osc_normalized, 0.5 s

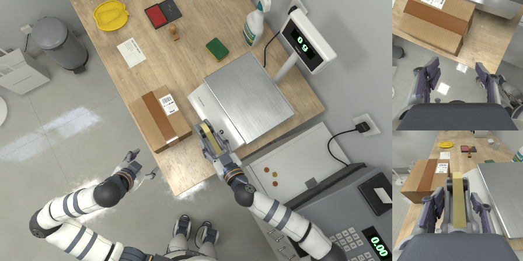R 502 62 173, 64 59 -50, 68 -73 0, 58. L 366 268 177, 45 -10 -89, -36 -93 -7, 78. Camera 364 81 1049, 18 5 -98, 27 -96 0

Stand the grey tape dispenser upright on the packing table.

[-0.499, 0.258, -0.323, 0.000, 0.000, 0.000, 0.18, 0.196, 0.356, -0.340, -0.015, -0.410, -0.316, -0.24]
